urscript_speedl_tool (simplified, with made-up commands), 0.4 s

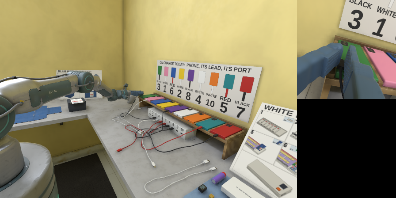R -45 296 1172, 88 2 48, 48 0 -88, 8. Base. Camera 426, 1 28 96, 100 -4 0

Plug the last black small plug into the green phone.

speedl(in_tool([-0.006, 0.000, -0.006, 0.00, 0.01, -0.01]), a=5)
rq_move(224)
set_base([0.000, 0.000, 0.000])
